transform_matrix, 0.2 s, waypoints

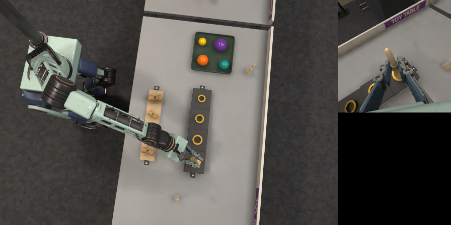R 716 -328 153, 68 -25 -69, -34 -94 1, 18. Base. Camera 609 -371 1499, -3 17 -98, 99 13 0
matrix: 0.651 -0.336 0.681 0.716 -0.225 -0.942 -0.249 -0.328 0.725 0.010 -0.689 0.153; gripper: 0.018
base: 0.000 0.000 0.000

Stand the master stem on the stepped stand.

matrix: 0.652 -0.336 0.680 0.716 -0.225 -0.942 -0.249 -0.328 0.724 0.009 -0.689 0.149; gripper: 0.000
